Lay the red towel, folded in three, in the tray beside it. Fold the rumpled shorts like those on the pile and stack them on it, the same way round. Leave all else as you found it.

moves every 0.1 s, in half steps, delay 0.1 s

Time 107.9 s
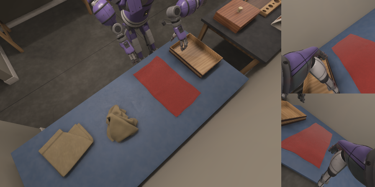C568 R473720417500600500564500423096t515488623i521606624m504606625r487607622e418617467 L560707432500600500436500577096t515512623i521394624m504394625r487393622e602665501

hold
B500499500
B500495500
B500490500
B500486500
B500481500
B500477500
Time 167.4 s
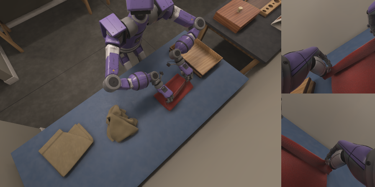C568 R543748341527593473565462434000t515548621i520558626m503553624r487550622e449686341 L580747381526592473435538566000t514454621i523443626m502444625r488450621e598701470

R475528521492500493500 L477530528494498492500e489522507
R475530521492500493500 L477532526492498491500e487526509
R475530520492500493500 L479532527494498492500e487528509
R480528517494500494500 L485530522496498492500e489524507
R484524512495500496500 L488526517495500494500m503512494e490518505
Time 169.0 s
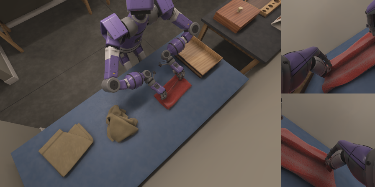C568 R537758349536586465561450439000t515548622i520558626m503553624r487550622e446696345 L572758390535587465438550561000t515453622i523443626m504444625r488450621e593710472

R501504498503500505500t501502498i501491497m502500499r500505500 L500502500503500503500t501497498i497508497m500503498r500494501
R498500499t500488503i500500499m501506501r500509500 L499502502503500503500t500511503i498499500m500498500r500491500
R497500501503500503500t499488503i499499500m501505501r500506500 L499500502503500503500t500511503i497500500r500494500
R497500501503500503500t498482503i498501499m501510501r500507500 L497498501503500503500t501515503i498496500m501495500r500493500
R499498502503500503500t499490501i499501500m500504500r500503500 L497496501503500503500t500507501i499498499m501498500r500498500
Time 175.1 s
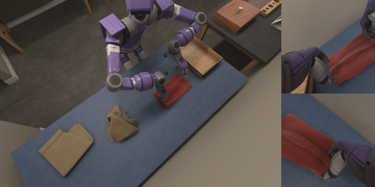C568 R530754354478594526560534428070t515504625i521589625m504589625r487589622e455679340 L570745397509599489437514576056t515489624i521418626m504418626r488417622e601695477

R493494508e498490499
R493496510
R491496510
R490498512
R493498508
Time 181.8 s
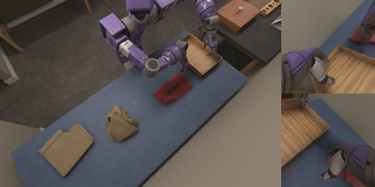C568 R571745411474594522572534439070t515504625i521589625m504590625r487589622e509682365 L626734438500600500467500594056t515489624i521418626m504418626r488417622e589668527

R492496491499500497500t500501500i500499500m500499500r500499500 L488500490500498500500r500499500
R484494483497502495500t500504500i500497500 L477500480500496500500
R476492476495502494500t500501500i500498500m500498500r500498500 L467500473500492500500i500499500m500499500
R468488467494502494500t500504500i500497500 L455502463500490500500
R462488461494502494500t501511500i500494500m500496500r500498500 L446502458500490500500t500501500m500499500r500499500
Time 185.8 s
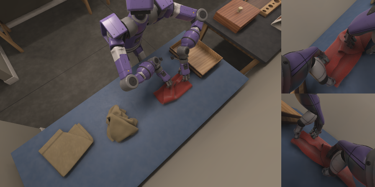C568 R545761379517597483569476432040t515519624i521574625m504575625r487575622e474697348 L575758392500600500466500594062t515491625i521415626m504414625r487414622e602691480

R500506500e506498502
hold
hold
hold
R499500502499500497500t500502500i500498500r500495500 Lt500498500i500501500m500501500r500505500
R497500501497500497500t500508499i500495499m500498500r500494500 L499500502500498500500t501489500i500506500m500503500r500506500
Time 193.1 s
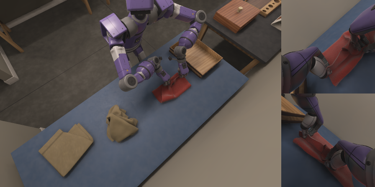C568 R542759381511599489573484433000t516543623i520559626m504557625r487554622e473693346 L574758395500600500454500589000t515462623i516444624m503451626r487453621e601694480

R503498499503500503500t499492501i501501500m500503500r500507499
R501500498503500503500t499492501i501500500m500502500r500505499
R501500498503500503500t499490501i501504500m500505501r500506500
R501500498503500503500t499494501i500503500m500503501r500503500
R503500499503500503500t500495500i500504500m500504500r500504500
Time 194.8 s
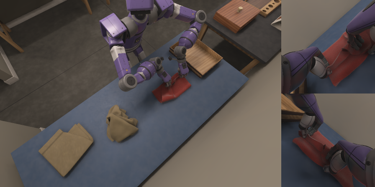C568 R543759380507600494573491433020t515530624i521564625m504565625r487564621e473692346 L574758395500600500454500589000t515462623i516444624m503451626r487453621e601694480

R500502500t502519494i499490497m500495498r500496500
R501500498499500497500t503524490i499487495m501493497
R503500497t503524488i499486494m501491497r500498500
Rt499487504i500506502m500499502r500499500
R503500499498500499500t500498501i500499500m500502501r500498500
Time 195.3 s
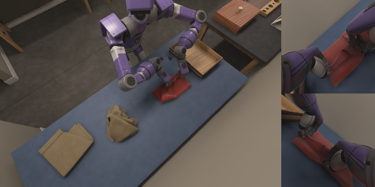C568 R543760380508599493573489433000t516544620i520559624m504558623r487559621e473692346 L574758395500600500454500589000t515462623i516444624m503451626r487453621e601694480

R503500497t502513495i500489497m500497499r500498500
R503500497499500497500t504530484i500480492m500492496r500498500
Re503494499
R503500499t503525486i498482492m500493497r500498500
R503500499498500499500
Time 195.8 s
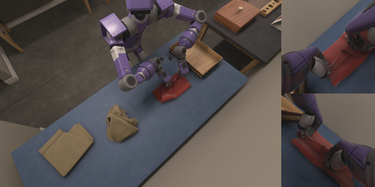C568 R544759379509599491573487433000t517546620i523558624m504556623r487557621e473692346 L574758395500600500454500589000t515462623i516444624m503451626r487453621e601694480

Rt503524486i497481492m501493497r500498500
R500500500t504524486
R500500500501500498500t504525486i499480492m501493498r500499500
Rt504525486r500499500
Ri500480491m500492497
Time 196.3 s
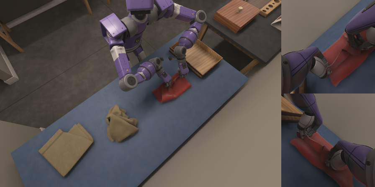C568 R544760379510599491573486433000t514547620i518558624m504556623r487555621e474692346 L574758395500600500454500589000t515462623i516444624m503451626r487453621e601694480

Rt506526485i502479491m501492497r500499500
Rr500499500
hold
Rr500499500
hold
hold
hold
R500498500
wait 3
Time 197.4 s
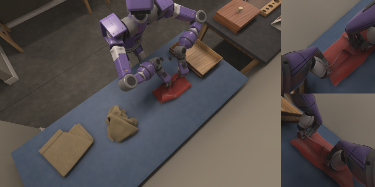C568 R544759379510599491573486433000t514547621i518558625m503555623r487553621e473692346 L574758395500600500454500589000t515462623i516444624m503451626r487453621e601694480

R499498497500498500500 L501498498
R498494493 L501494496500498500500
R493486487501496503500 L504488495
R491480482501496503500 L504482493500498500500
R489474476501494503500i502478491 L507476492500496500500
R487470469503492503500 L509474490500494500500e505484489
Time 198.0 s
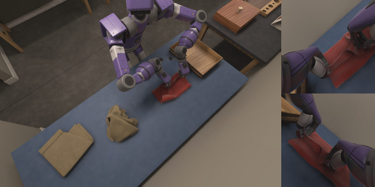C568 R543756376509599492575487435000t514547621i518558625m503555623r487553621e468687343 L574755393500600500452500588000t515462623i516444624m503451626r487453621e602692479

R488468465503492503500t506527485 L510472486500494500500
R490470464503492503500t505528484i500478490m501491496r500499500 L511472485500494500500
R491472462501492503500e462458488 L512472483500494500500
R493474462501492503500 L511474485500496500500
R493472460503494503500m501490496r500499500 L514474483500496500500
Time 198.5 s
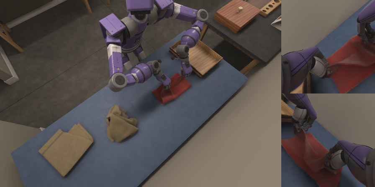C568 R539748366507600494580491441000t517547621i524557625m503555624r487552621e457677340 L577748389500600500448500585000t515462623i517444624m503451626r487453621e603689476

R495472456503494503500t503528484i495478490 L516474482500496500500
R497474455501494503500 L514474481500496500500
R499476456501494503500t503529483r500499500 L514476481500496500500
R500478454501494503500i495477489 L517476480500496500500
R502478453501494503500 L519476479501496498500
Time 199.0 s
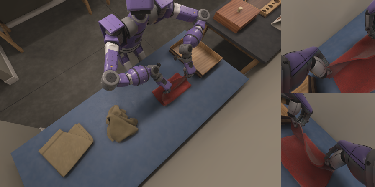C568 R538741355505600497584494446000t518548622i525558626m503553624r487551621e449670339 L581741384500600500445500583000t515462623i517444624m503451626r487453621e603686472

R506480454501494503500 L517478478501496498500
R509482457501494503500t504528483e496474501 L517482478500496500500
R511482457i498476489 L520482477500494500500
R515482459501500503500 L520484475500494500500
R517486459 L520486475500496500500
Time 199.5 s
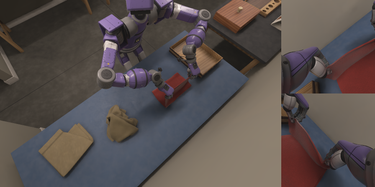C568 R540736342503600499586497449000t516548621i522558626m503553624r487551621e448664339 L586736378500600500441500581000t515462623i517444624m503451626r487453621e603684467

R517486457 L520486475498496499500e500488481
R520486456499500502500 L523486474498494499500
R521488458501500503500 L522488475500494500500
R519490464 L519490479500496500500i503519491
R515494471499500502500 L518492483
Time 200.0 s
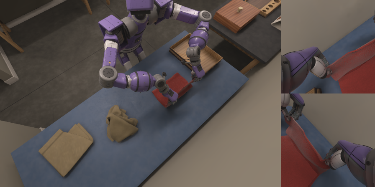C568 R545732332501600500586499449000t516548621i522558626m503553624r487551621e451662339 L591732371500600500438500578000t515462623i517445624m503451626r487453621e602682462

R510496480e516492501 L514496490501498498500
R506498487 L508498494t504465481i499520491
L505500497500498500500
hold
Lt503465481
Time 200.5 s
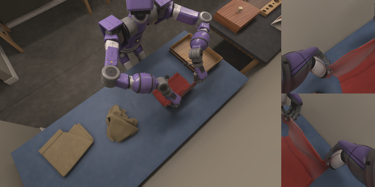C568 R548731328500600500586500450000t516548621i522558626m503553624r487551621e454661339 L594731368500600500436500577000t517460623i522444625m503452626r487453621e602682460

hold
hold
hold
Li498521490
hold
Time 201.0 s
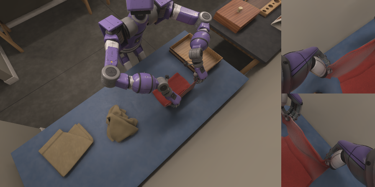C568 R548731328501600500586499450000t516548621i522558626m503553624r487551621e454661339 L594731368500600500436500577000t517460623i522444625m503451626r487453621e602682460

hold
hold
hold
hold
hold
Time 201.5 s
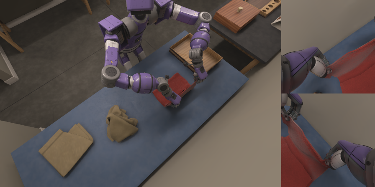C568 R548731328501600500586499450000t516548621i522558626m503553624r487551621e454661339 L593731368500600500436500577000t516460623i518443625m503451626r487453621e602682460

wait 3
R496502501 L500502506499500497500
R492504506498500499500 L495502509
R486506512497500495500 L491504516497500497500
R480508517496500492500 L485506521494500494500
R476510524495498490500 L477508526490500493500
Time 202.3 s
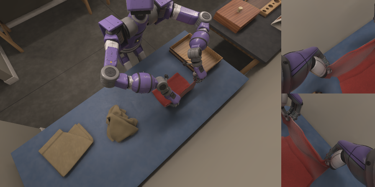C568 R546732329503600499586497450000t516548621i522558626m503553624r487551621e450662339 L592732370502600498437503577000t516460623i518443625m503451626r487453621e602683462

R472512529493498489500 L476510530490500491500
R471516533493498487500 L473516533490500491500e502510528
R471518533491498487500 L473516533488498490500e501510525
R472518531491498487500 L473516532488498490500
R472520529493496487500 L474520530488500490500
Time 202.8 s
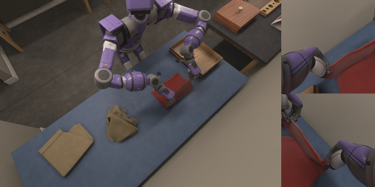C568 R541735336513599493586485452000t516548621i522558626m503553624r487551621e442668340 L586734377510599488437515576000t516459623i518443625m503451626r487453621e603685468

R473522527494496486500 L475522528488500490500
R475524528494496486500 L476522530488500490500
R475524526492496485500 L477524528488500490500
R476526524492496485500e465532512 L477528526489500488500
R476530524495496484500e469530513 L480530525489500488500
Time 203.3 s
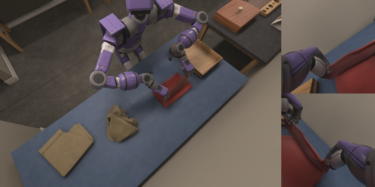C568 R534741344527595486585469457000t516548621i522558626m503553624r487551621e430678343 L579741385520595476439531573000t516459623i518443625m503451626r487453621e601694475

R478532525494494486500 L480532525488500490500
R480530523494494486500 L480532525488500490500
R481530521494496486500 L482532524488500490500e488526513
R480532519494498486500 L481532521486500490500e488526511
R480534519492496485500 L481534521486500490500e487530509
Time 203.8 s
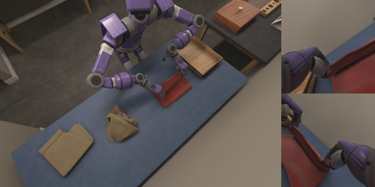C568 R529748350539590482582457462000t516548621i522558626m503553624r487551621e424685347 L575748391528590467443544569000t516459623i518443625m503451626r487453621e598700478

R482534517494496486500 L483534520488500490500
R485532516494498486500 L486532517490500491500
R488528513495498488500 L487530515492500491500
R490524512497498491500 L490526512492500493500
R494516506498498493500 L493516508i502523490
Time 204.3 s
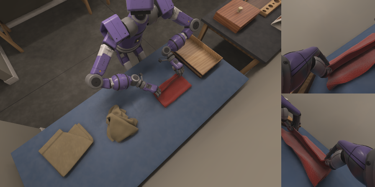C568 R525757355552583478576444468000t516548621i522558626m503553624r487551621e419695351 L570757396536582457448557564000t517459623i518443625m503451626r487453621e594709481

R496510505499498496500 L496510505497500497500
hold
hold
Li501523489
hold
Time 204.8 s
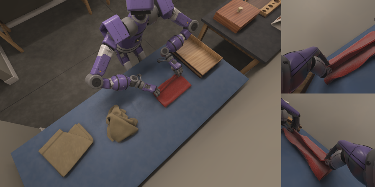C568 R524759356554581478575441469000t516548621i522558626m503553624r487551621e419696352 L569759397538581455449559562000t517459623i518443626m503451626r487453621e593711481

Lt503466481
hold
hold
R500500500503506505500 L500500500505502504500t502467482
R502500501505510510500t502520489i498482492m501495497r500502500 L500500500510506507500t500474488i498518493m502508495r500498500
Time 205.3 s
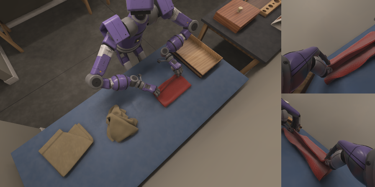C568 R524759356554581478575442468000t516548621i522558626m503553624r487551621e419696352 L569759397537581455449559563000t519458623i522443626m503451626r487453621e593711481

R502498501507512513500t500502499i499493497m501501500r500506500 L500500500512506510500t498493497i498507497m501497498r500491501
R501498503507512513500t499490502i499499499m501505501r500507500 L499498502512506510500t496502501i498503499m500494499r500492500
R499500504507512513500t499484503i499503500m501509502r500509500 L499498502510506507500t496510501i499496499m499488499r501492500
R499500504507512513500t498487503i498499499m500505501r500503500 L497498501510506507500t496507501i500500499m499494499r500496500
R499498504507512513500t499489501i499505500m500507500r500506500 L497500503512506508500t497511501i500494500m500492500r500492500e510478501
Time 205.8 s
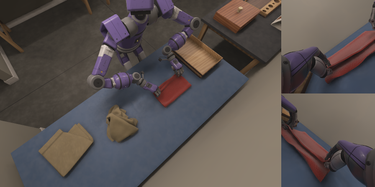C568 R524759356542588478577453456009t515536624i521560625m504560626r487559621e422695351 L569759397529588462448548571008t516464624i521441625m504441625r488444621e595707482

R499498504507512513500t500497500i500502500m500502500r500502500 L497500503512506510500t499504500i500497500m500498500r500495500
R499500504507512513500t500496500i500506500m500505500r500506500 L497500501512506510500t500505500i500494500m500495500r500492500
R498500506507512513500t500499500i500502500m500502500r500503500 L497500501510506507500t501501500i500498500m500498500r500497500
R499498504507512513500t500495500i500505500m500505500r500506500 L499498502510506507500t501505500i500495500m500495500r500494500
R501500504505512512500t500498500i500502500m500501500r500502500 L499498502512508508500t500503500i500498500m500498500r500497500
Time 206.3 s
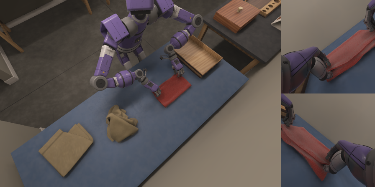C568 R523759358527594480575466444022t515528625i521565625m504566625r487566621e428695348 L568759398519594471450535579022t515471624i521435625m504435625r488434621e598701483

R500500506505514510500t500494500i500506500m500505500r500506500 L499498502510512507500t500506500i500494500m500494500r500494500
R500498506506518508500t500498500i500502500m500502500r500502500e530506492 L499498502509518505500t500502500i500498500m500498500r500498500
R501498509506518506500t500494500i500506500m500506500r500506500 L501498504509520505500t500506500i500494500m500494500r500494500
R503500509506518506500t500498500i500502500m500502500r500501500 L503498503507520504500t500503500i500498500m500498500r500498500
R505498510506518506500t500493500i500506500m500506500r500506500 L503498503508520502500t500507500i500493500m500494500r500494500
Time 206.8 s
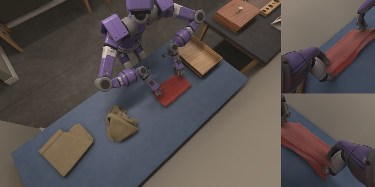C568 R523759359519597482569474432034t515523624i521571625m504571625r487572621e434697347 L568759399511597477460525588034t515477624i521429625m504428625r488428622e600696486

R505498512506520506500t500498500i500501500m500502500r500501500 L503500505510520503500t500502500i500498500m500498500r500498500e508470509
R505498510506518506500t501493500i500506500m500506500r500506500 L503498503509520505500t500507500i500493500m500493500r500494500
R504500508506518506500t501498500i500502500m500501500r500502500 L504498501509520505500t500502500i500498500m500498500r500498500
R503500505506518506500t500493500i500507500m500506500r500507500 L502498501508520502500t500507500i500493500m500493500r500493500
R503500503506518506500m500505500 L502498501508518502500r500495500
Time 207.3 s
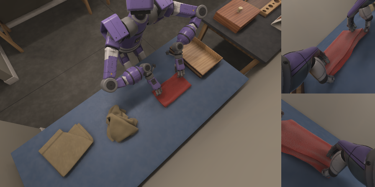C568 R524759362510599487555484418047t515516625i521578625m504577626r487578622e443702347 L568759400504599484479516596048t515484624i521421625m504421625r488421622e602687489

R504500501 L502502501505512504500
R502504501501504503500r500502500 L500506500i500499500
R500508500 L500508500500500500500
R500510500 L501510498
R500512500 L501510498
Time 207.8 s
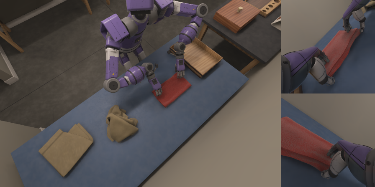C568 R524760362507599488551486415055t515512625i521582625m504582626r487583621e446703348 L568760400502599486484514598056t515489624i521418625m504417625r488417622e602687489

R500510500 L501510498
R500508500e501498498 L500508500
R500506500e501496496 L500506500
hold
Rm500501500
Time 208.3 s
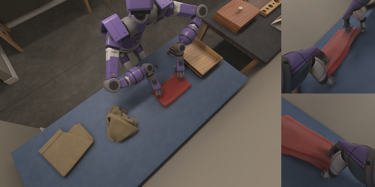C568 R524762362507599488552486415055t515512624i521582625m504582625r487583621e446703348 L568762400502599486484514598056t515489624i521418625m504417625r488417622e602688488

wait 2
R500504500 L498504499m501500500
Rr500498500 Lt500498500i500502500m500502500r500502500
R500504500t501505500i500497500m500498500r500494500 L499504497t501495500i500503500m500501500r500506500
R501502498499500497500t500502500i500498500r500498500 L499502497498500499500t501488499i500506500m500503500
Rt501506500i500497500r500495500 L501502498t501479497i500512499m500506499r500504500
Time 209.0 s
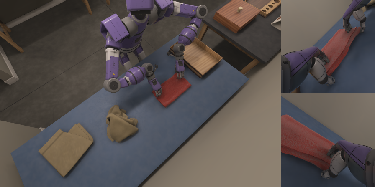C568 R524762362507599488551486415054t515512625i521581625m504582625r487581622e446703348 L568762400503599486484514598053t515487624i521419625m504418625r488420622e602688488

Rt501516498i500491499m500495499r500496500 L501502498t501478496i500513498m500508499r500504500
R501502498498500499500t502528494i500484498m500491499 L501502498498500499500t501486497i500511498m500508499r500505500
Rt502531490i500480496m500488497r500495500 Lt500495499i500506499r500506500
R502502501498500499500t501518494i500486497m500490498r500493500 L500502500497500501500t500504501i500501500m500502500r500502500
R503502499498500499500t500505499i500492499m500494500r500493500 L500502500497500501500t499511503i500497501m500500501r500499500
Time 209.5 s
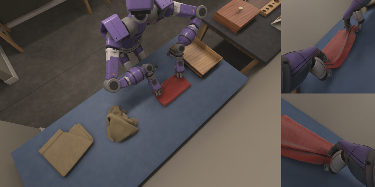C568 R524762362509599486551484416011t517541619i521566623m504570623r487573622e446704348 L568762399503599484484516597019t516464621i521432624m504428624r488429622e602689488

R501502498498500499500t500497502i500497500m500498501r500497500 L501502498498500499500t499515503i500495501m500499501r500497500
R501502498497500497500t499488504i500503501m500502502r500501500 L501500498496500499500t499510502i500496501m500501501r500499500
Rt499483504i500507501m500504501r500504500 L501500496496500499500i500497501
R501502498498500499500t499486503i500505501m500503501r500502500 Lt500499501i500500501m500502501r500503500
R501502496496500499500t499491502i500504501m500502501 L501502498496500499500t500495499i500501500m500501500r500505500
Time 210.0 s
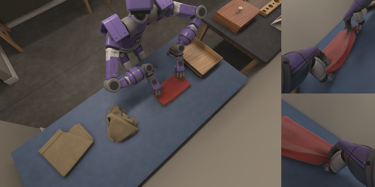C568 R525762362510598484551481416027t515527623i521569625m504570624r487571622e446705348 L568762398503598481484519597035t515478624i521428625m504428625r488427622e602690489

R501502496497500497500t500499501i500500501m500499501r500498500 L501502498t501484497i500507499m500503499r500505500
R501502496497500497500t500506499i500499500m500500501r500495500 L501502498496500499500t502473492i499514497m500507498r500504500
R501504496496500499500t501517496i500493498m500497499r500495500 L501502496496500499500t503469488i499518495m500510497
R501504498494500498500t502527492i500487497m500494498r500496500 L501502498494500500500i499515495m501510497r500504500
R501502498495500496500t503531487i499482494m500491497 L500502500494500500500t502486494i500512496m501507498r500504500
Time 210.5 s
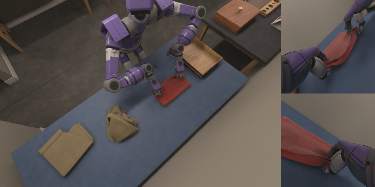C568 R525763361512597480551477417018t516533622i521566624m504568624r487567622e446705349 L568762398504597477484523596006t516457620i521437624m504435623r488433622e601691490

R501500498495500496500t503525488i499483494m500491497r500497500 L500502500494500498500t501488496i500511497m500505499r500504500
R501502498495500496500t503522489i499483494m500491497r500497500 L501502498494500498500t501487495i500512497m500505499r500503500
R501502498495500496500r500497500 L501502498492500500500t501488495m500506499r500503500
R500502500493500496500t503522489i500482494m501491498r500497500 L501502498492500500500t501486494i499514496m500507499r500503500
R500502500493500496500t503523488i500481493m501491497 L501502498492500498500r500503500e499504504
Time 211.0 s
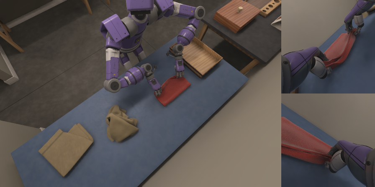C568 R525763360515596475550471419006t516543620i520564624m504564624r487563622e446707350 L568763397505595471484530594005t517457620i521437625m504437624r488438622e600693493

R501502498491500495500t503524488i500480493m500490497r500498500 L501502498490500497500t502482491i499517494m500508497
R501502498492500493500t503525487m500490496r500498500 L503502499490500499500t502479490i500518494m501508497r500503500
R501500498494500494500i499479492m500489496r500498500 L502502501492500500500t503477488i500520492m501509496
Rt503525487i499478492r500497500 L501500498t503475487i500521492
R503500499 Lt503474486m500510496r500502499
